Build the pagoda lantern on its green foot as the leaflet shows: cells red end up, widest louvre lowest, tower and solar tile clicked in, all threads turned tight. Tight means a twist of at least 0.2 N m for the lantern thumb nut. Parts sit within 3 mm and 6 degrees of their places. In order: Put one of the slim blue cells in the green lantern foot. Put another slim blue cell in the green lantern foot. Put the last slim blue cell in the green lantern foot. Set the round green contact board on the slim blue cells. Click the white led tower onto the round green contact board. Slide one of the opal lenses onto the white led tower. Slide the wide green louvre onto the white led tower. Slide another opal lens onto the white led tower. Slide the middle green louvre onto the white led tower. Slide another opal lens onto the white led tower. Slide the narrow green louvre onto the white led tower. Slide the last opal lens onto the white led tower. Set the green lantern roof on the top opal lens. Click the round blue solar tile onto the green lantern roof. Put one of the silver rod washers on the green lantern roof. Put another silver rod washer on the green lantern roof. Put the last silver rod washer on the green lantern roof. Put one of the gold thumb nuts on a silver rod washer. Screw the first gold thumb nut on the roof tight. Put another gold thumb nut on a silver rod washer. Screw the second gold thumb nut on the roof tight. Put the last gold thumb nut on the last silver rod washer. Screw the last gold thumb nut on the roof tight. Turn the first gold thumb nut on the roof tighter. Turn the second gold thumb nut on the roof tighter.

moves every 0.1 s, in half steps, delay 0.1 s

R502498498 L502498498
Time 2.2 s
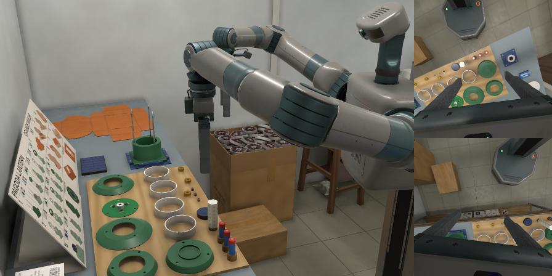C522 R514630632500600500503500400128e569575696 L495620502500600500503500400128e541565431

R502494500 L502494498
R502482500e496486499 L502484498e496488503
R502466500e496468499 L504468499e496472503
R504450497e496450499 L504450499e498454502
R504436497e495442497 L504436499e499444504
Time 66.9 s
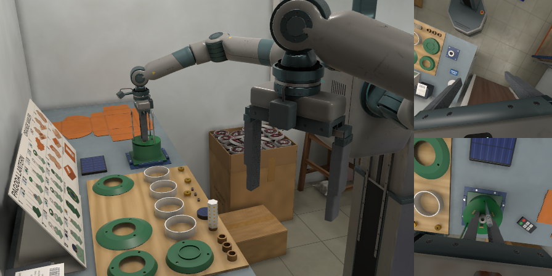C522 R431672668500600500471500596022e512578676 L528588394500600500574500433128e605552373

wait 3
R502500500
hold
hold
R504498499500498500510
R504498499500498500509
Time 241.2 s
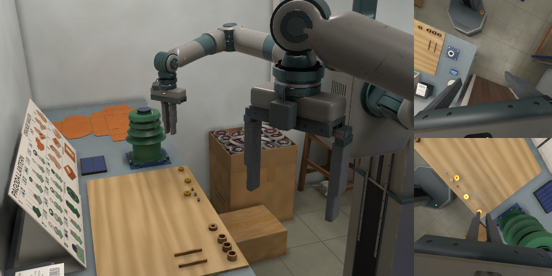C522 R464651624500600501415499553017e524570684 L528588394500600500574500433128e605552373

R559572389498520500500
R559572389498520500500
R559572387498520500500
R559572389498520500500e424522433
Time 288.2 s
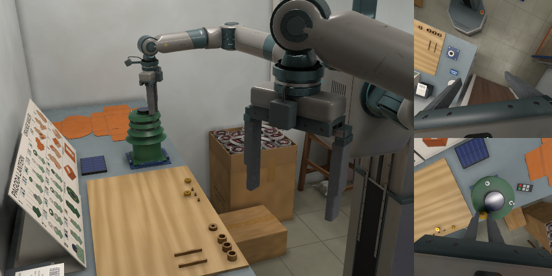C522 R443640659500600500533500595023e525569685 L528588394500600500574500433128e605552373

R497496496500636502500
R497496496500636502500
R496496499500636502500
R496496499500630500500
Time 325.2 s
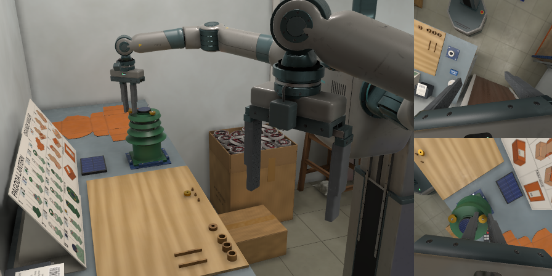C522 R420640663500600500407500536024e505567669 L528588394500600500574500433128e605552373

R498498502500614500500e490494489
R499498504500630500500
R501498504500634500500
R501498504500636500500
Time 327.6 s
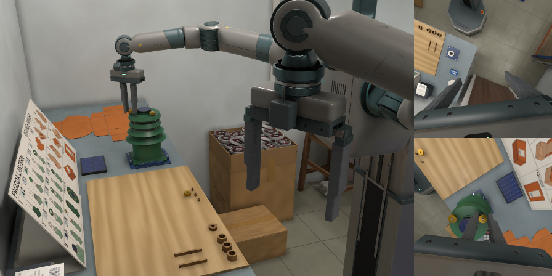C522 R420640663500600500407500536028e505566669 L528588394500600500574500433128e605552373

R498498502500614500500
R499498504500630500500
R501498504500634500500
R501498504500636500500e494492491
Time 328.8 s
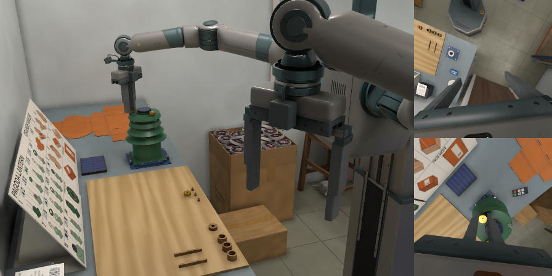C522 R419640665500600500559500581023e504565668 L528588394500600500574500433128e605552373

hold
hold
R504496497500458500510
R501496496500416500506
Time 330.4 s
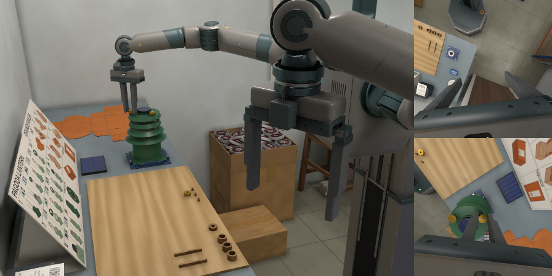C522 R420640663500600500407500536024e505566669 L528588394500600500574500433128e605552373

R498498502500614500500
R499498504500630500500
R499498504500634500500
R501498504500636500500e492494491
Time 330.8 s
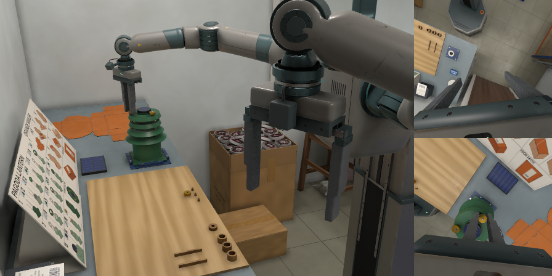C522 R419640664500600500442500582024e505567668 L528588394500600500574500433128e605552373

R501498506500636500500
R503498506500636500500
R505498505500636500500
R505498505500630500500
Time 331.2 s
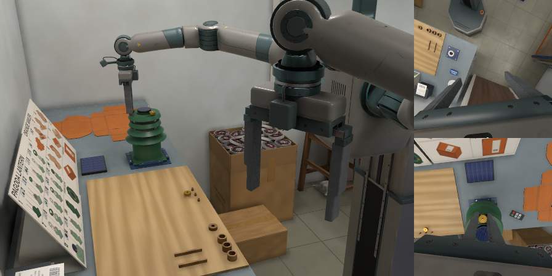C522 R419640665500600500504500600024e504566668 L528588394500600500574500433128e605552373

R505498503500594500500
R504496501500546500510
R502496498500480500505
R501496496500424500500e490498491
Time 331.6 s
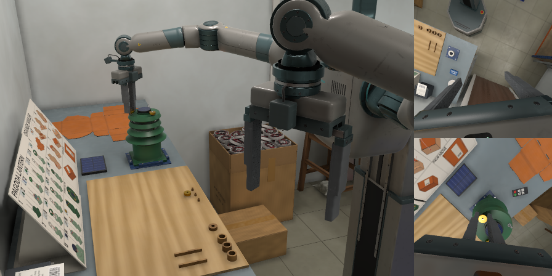C522 R419640665500600500557500582034e505566668 L528588394500600500574500433128e605552373

R501498494500386500500
R501498494500370500500
R503498493500366500500
R503498495500364500500
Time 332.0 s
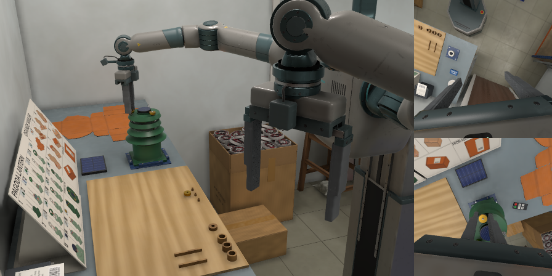C522 R419640664500600500502500600029e504566668 L528588394500600500574500433128e605552373

R505498495500364500500
R505498495500364500500e500500498
R507498495500364500500
R508498497500372500500
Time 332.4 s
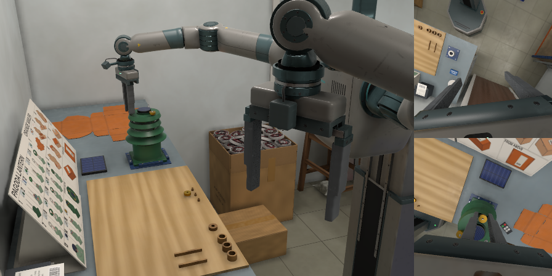C522 R419640664500600500433500575029e505566669 L528588394500600500574500433128e605552373

R506498497498406500500
R504498499500454500472
R502498502500520500500
R500498502500576500500
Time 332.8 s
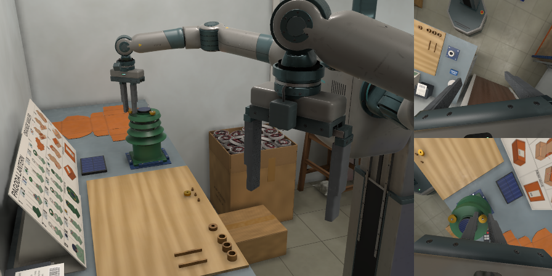C522 R420640663500600500407500536024e505567669 L528588394500600500574500433128e605552373

R498498502500614500500
R499498504500630500500e492492489
R501498504500634500500
R501498506500636500500
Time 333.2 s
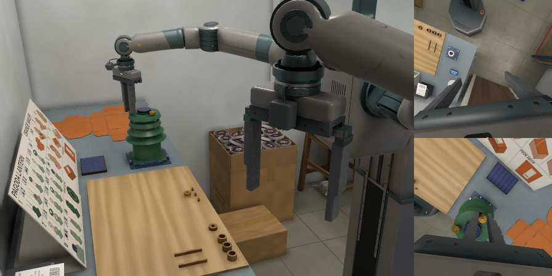C522 R419640664500600500435500576024e505567669 L528588394500600500574500433128e605552373

R503498506500636500500
R503498506500636500500
R505498505500636500500
R505498503500630500500
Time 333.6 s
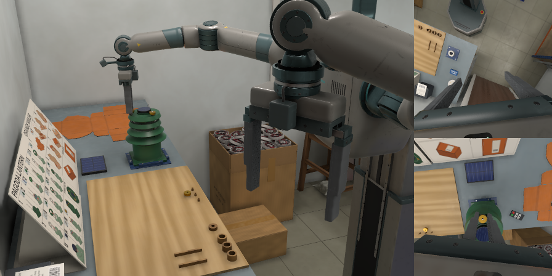C522 R419640665500600500504500600024e504566668 L528588394500600500574500433128e605552373

R505498503500594500500
R504496501500554500500
hold
hold
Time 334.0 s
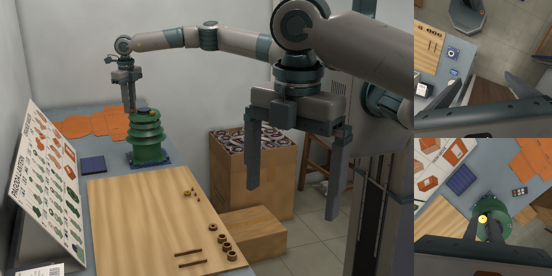C522 R419640665500600500558500582024e505566668 L528588394500600500574500433128e605552373

hold
hold
R504496497500458500510
R501496496500416500504e492494491
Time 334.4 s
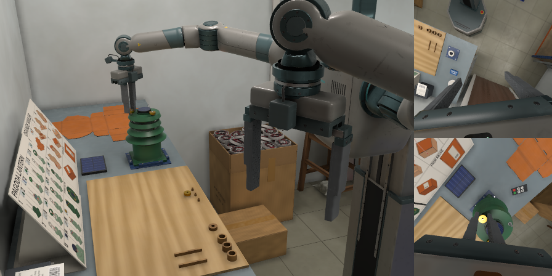C522 R419640666500600500560500580024e505566668 L528588394500600500574500433128e605552373

R501498494500382500500
R501498494500370500500
R503498493500366500500
R505498493500364500500
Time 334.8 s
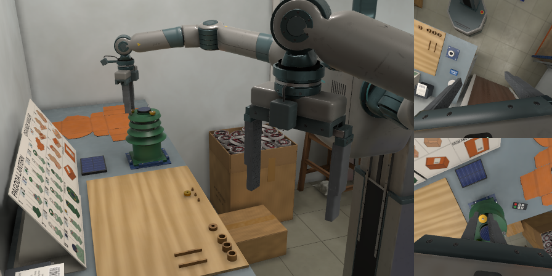C522 R419640665500600500512500599028e504565668 L528588394500600500574500433128e605552373

R505498495500364500500
R505498495500364500500
R505498495498364500500
R506498497498370500500
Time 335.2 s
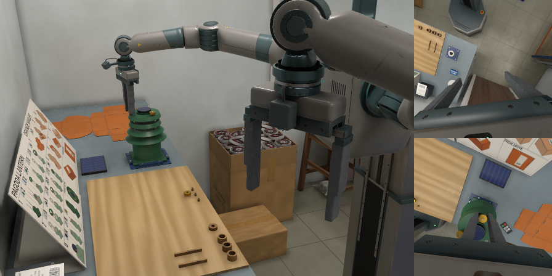C522 R419640664500600500441500581028e505566669 L528588394500600500574500433128e605552373

R506498499500406500500
R506498499500452500472
R502498500500520500500e490494491
R500498502500576500500
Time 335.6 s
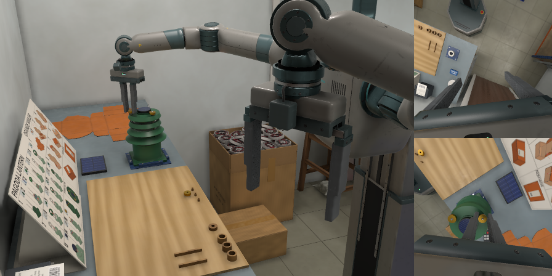C522 R420640663500600500407500536023e505567669 L528588394500600500574500433128e605552373

R498498502500614500500
R499498504500630500500
R501498504500634500500
R501498504500636500500
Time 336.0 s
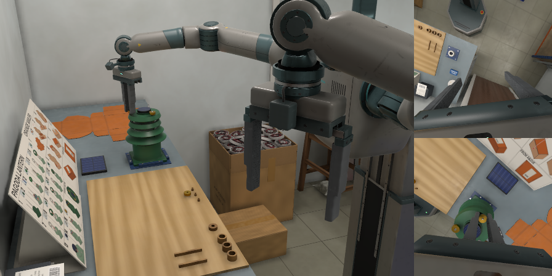C522 R419640664500600500435500576023e505566669 L528588394500600500574500433128e605552373

R503498504500636500500e490494491
R503498506500636500500
R505498505500636500500
R505498503500630500500
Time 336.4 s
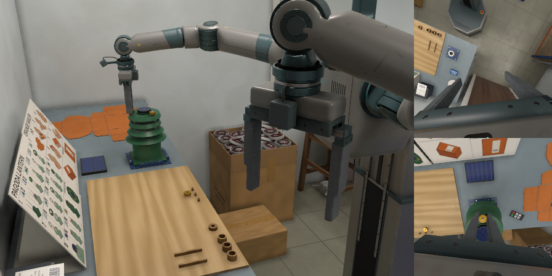C522 R419640665500600500513500599023e504566668 L528588394500600500574500433128e605552373

R505498503500594500500
R504498501500548500510
R504498497500480500506
R501498496500424500500
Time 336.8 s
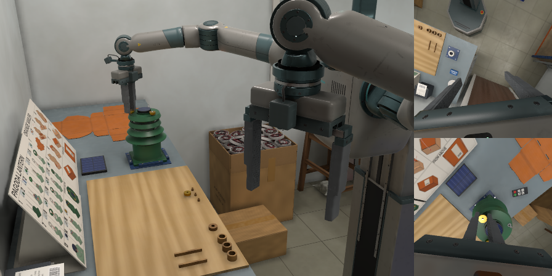C522 R419640665500600500558500582032e505566668 L528588394500600500574500433128e605552373

R501496494500386500500
R501496494500370500500e495496493
R503496493500366500500
R503498495500364500500
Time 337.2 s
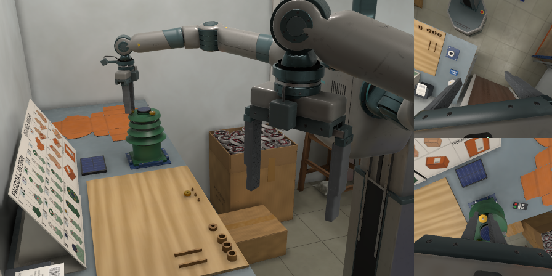C522 R419640665500600500512500599029e504566668 L528588394500600500574500433128e605552373

R505498495500364500500
R505498495500364500500
R505498495500364500500
R506498497500370500500
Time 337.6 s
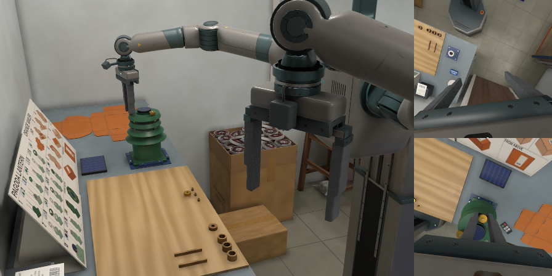C522 R419640664500600500433500575029e505566669 L528588394500600500574500433128e605552373

R506498499500406500500
R506498499500454500472
R502498500500520500500
R500498500500576500500e490494489
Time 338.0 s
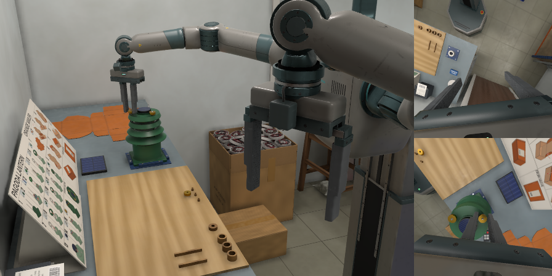C522 R420640663500600500407500536027e505567669 L528588394500600500574500433128e605552373

R498498502500614500500
R499498504500630500500
R501498504500634500500
R501498504500636500500
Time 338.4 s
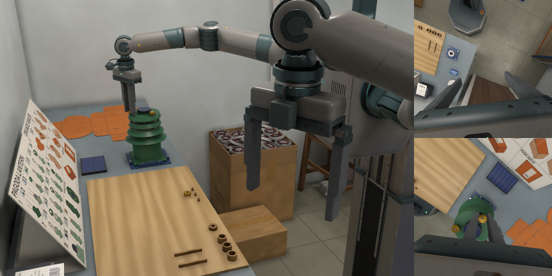C522 R419640664500600500435500576024e505566668 L528588394500600500574500433128e605552373

R503498504500636500500
R503498506500636500500e495496493
R505498505500636500500
R505498503500630500500
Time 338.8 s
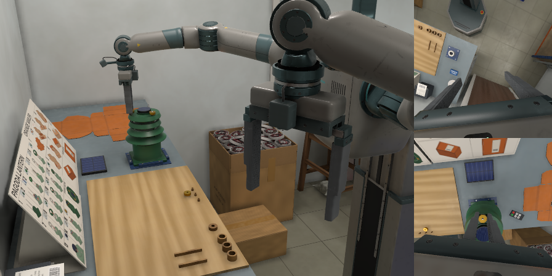C522 R419640665500600500504500600024e504566668 L528588394500600500574500433128e605552373

R505496503500594500500
R504496501500554500500
hold
hold
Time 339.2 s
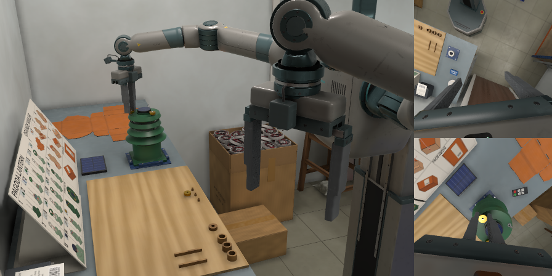C522 R419640665500600500558500582024e504566668 L528588394500600500574500433128e605552373

hold
hold
R502496498500458500510
R501496496500416500504
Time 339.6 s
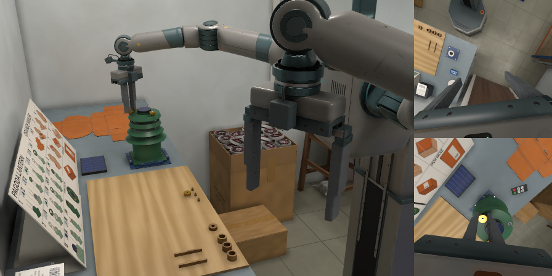C522 R419640665500600500560500580024e504566668 L528588394500600500574500433128e605552373

R501498494500382500500
R501498494500370500500e495498493
R503498493500366500500
R503498493500364500500
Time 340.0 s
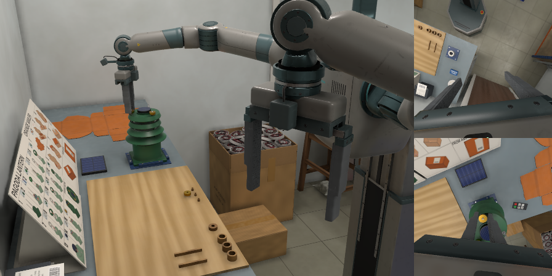C522 R419640665500600500503500600028e504566668 L528588394500600500574500433128e605552373

R505498495498364500500
R505498495498364500500
R507498495498364500500
R507498495500370500500
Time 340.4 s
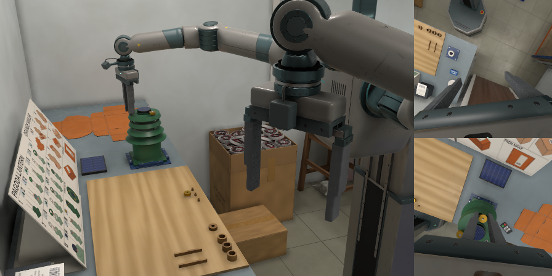C522 R419640664500600500434500575028e505566668 L528588394500600500574500433128e605552373

R508498499500406500500
R504498499500454500472
R502498502500520500500e495492493
R500498502500576500500
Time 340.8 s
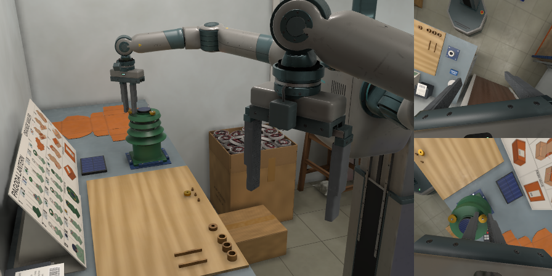C522 R420640663500600500407500536024e505567669 L528588394500600500574500433128e605552373

R499498504500612500500
R499498504500630500500
R501498504500636500500
R501498506500636500500
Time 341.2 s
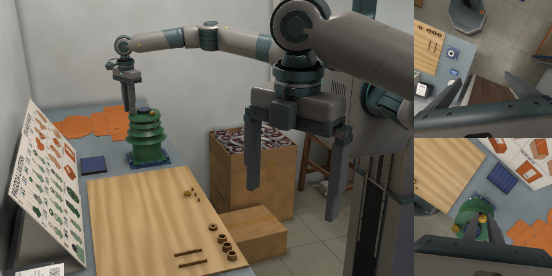C522 R419640664500600500434500575024e505566668 L528588394500600500574500433128e605552373

R503498506500636500500
R503498506500636500500
R505498505500636500500e495494495
R507498503500630500500
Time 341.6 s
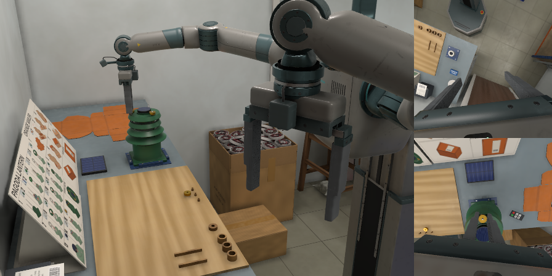C522 R419640665500600500513500599024e504566668 L528588394500600500574500433128e605552373

R507498503500594500500
R504498501500546500510
R504498497500480500504
R503498495500424500500
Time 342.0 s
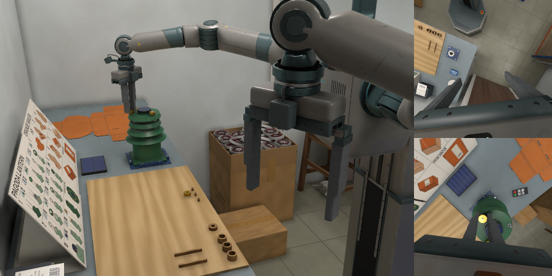C522 R419640665500600500557500582034e505565668 L528588394500600500574500433128e605552373

R501498494500386500500
R501498494500370500500
R501496494500366500500
R503496493500364500500e495502495
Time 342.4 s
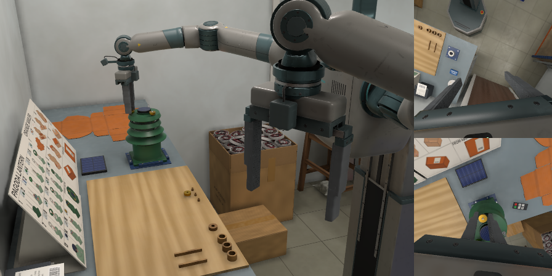C522 R419640665500600500502500600028e504566668 L528588394500600500574500433128e605552373

R505496493500364500500
R505498495500364500500
R507498495500364500500
R508498497500372500500
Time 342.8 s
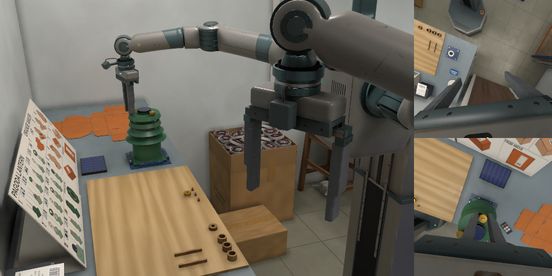C522 R419640664500600500433500575028e505567669 L528588394500600500574500433128e605552373

R506498499500406500500
R504498499500454500472e495496495
R502498502500520500500
R500498502500576500500
